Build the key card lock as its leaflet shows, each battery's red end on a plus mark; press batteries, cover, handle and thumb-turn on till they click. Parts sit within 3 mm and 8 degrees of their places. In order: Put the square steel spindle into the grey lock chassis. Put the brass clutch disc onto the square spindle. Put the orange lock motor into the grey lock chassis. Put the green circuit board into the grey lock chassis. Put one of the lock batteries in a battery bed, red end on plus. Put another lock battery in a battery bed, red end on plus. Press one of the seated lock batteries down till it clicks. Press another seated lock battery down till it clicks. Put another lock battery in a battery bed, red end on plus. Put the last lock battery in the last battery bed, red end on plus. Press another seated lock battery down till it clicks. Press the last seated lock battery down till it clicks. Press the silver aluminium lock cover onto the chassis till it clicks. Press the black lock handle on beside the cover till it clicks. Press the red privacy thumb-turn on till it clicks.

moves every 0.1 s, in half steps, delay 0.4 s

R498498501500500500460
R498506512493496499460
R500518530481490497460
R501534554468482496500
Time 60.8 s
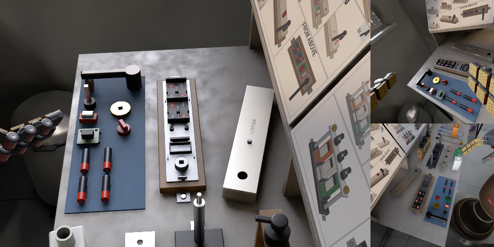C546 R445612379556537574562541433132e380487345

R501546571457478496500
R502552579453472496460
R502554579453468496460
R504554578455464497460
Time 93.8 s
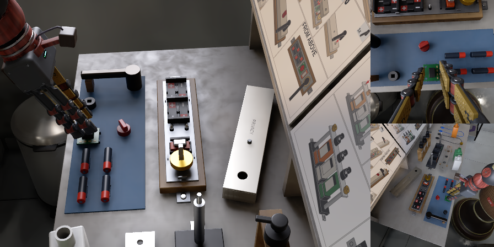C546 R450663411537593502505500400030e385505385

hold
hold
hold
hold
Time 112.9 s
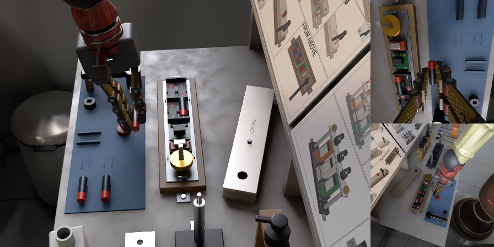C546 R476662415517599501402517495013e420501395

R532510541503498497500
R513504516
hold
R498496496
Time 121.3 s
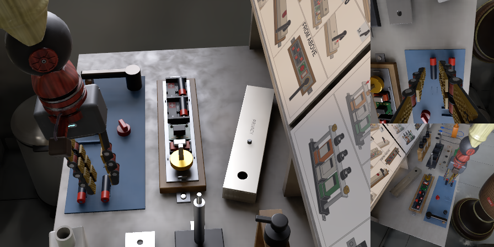C546 R462667382514599501401514494027e421498375

R498516501
R498536501
R498532501
hold
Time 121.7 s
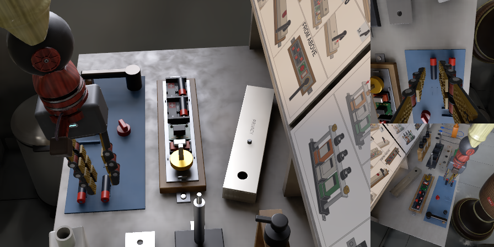C546 R462667381514599501401514494027e421498376

hold
hold
R498498501499500498480
hold
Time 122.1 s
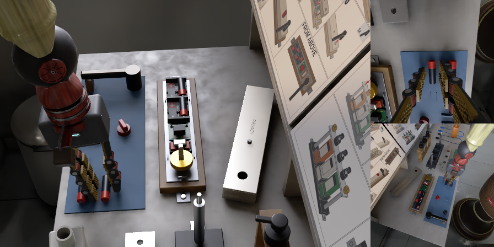C546 R462672382513599501401513494027e424502376

hold
R500498500
hold
hold
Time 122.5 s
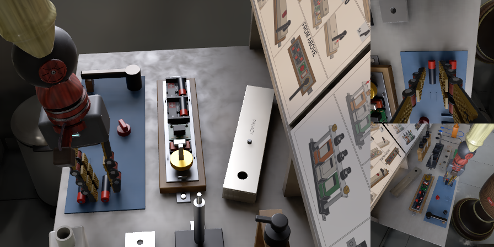C546 R462672382513599501401514494027e423503376

hold
hold
R497496499
hold
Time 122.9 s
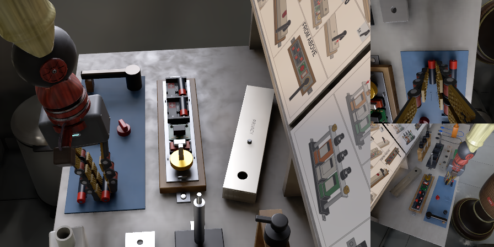C546 R463672382514599500401514494014e422503376

hold
hold
R500476504502508499500
R502456510504518500500
R510456520506540500500
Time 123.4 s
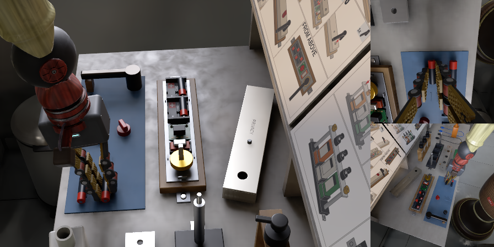C546 R463672382514599500401514494013e422503376

R515474531508560499500
R522484537510574498500
R522486538513576499500
R522488538514576498500
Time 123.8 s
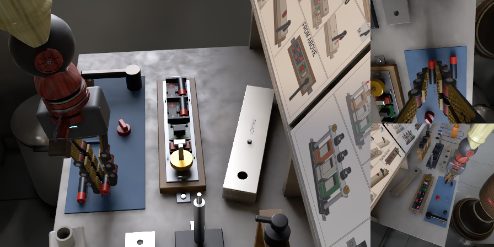C546 R463667383514599501401514503013e421499376

R522490538514576497500
R522490537514578497500
R522488537514578498500
R522488537514578498500
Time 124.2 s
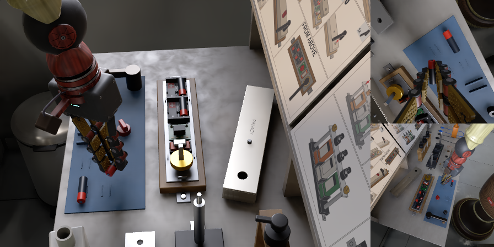C546 R468664390515599500415513552013e417499379

R522488538514576498500
R522488538516576498500
R522488537516576498500
R522488537516576498500
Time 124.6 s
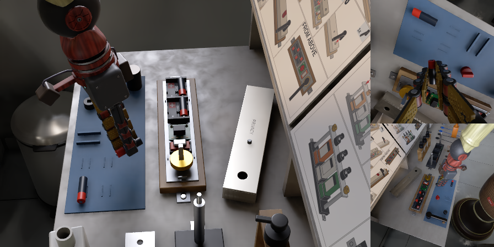C546 R473663397517599501455507589013e416500383

R522488537514576498500
R522490537516576498500
R524492538516576498500
R522494537517578499500
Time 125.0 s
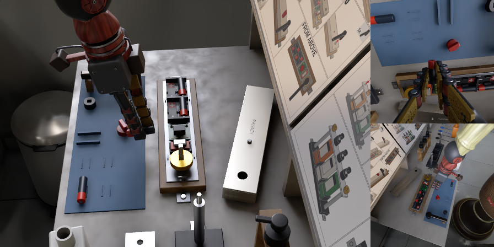C546 R478661405519598501507498600013e415502386

R522496537517578499500
R522498537518576497500
R521502535518574497500
R520506533516572498500
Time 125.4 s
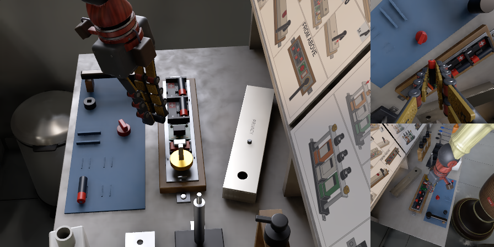C546 R482660413520598501557488581013e414504389

R519508531516568498500
R514508523513552499500
R508504514508534499500
R502498506504516498500
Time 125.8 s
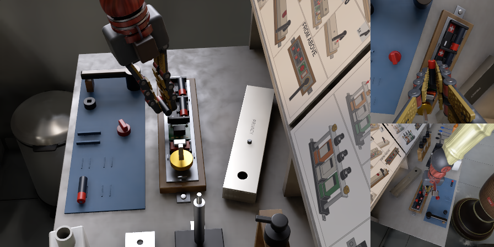C546 R487661420522598501590480539013e415507393

hold
R497496499
hold
hold
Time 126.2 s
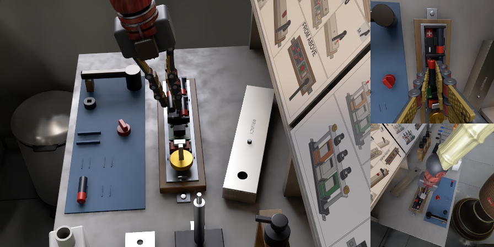C546 R490663425522597501597478506013e417511396

R500502500
R500506500
R499510498
R499508498
R499508498
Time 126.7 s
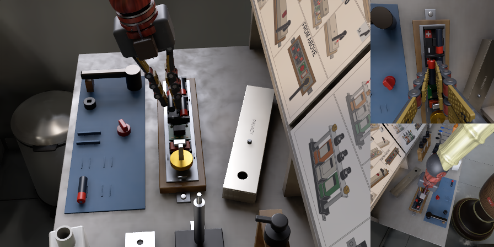C546 R490662425523597501597477506013e417511396

R499506498
R497504499
hold
hold
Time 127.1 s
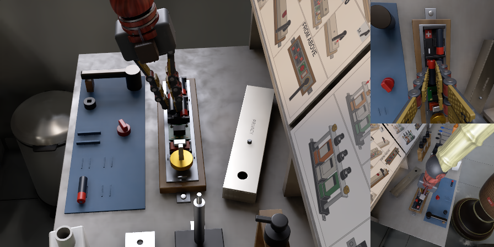C546 R490665425523597501597477506013e418512396

hold
R499496498500500500510
R499496498500500500507
hold
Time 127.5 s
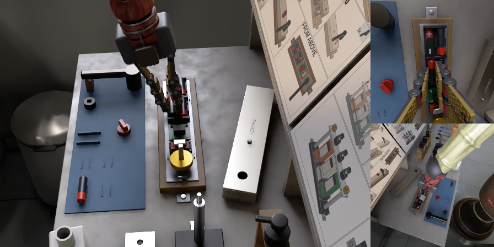C546 R490666425523597501597477506013e418513397

hold
hold
hold
hold
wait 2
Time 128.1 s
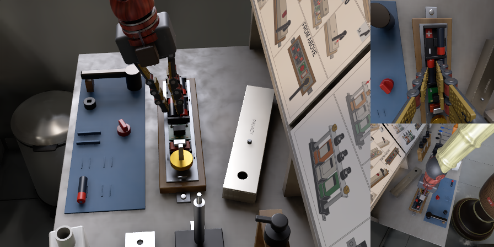C546 R490666425523597501597477506019e418513397

R497472499500498500500
R494450496500490500500
R484450483494466500500
R469474467486442502500
